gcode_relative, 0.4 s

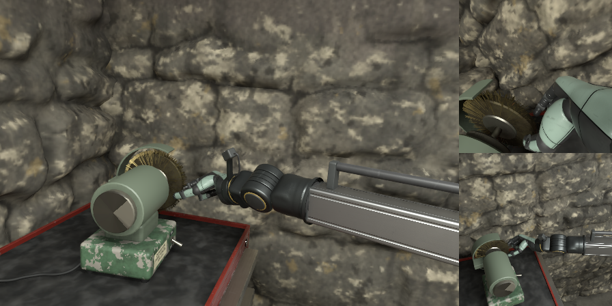R 426 895 1078, -8 92 -39, 100 9 0, 22, tips 15 21 124, 15 72 126, 6 44 69, -10 42 61. Camera -298 611 1344, 95 23 -21, 25 -96 7

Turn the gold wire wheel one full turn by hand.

G91 G1 X-2.9 Y23.0 Z48.3 A-8.8 B-0.9 C0.2 S19.7
M100 (thumb) -0.2 1.4 0.0
M100 (index) 0.5 -2.5 0.1
M100 (middle) 0.0 -0.1 3.9
M100 (ring) 0.0 -1.0 2.8
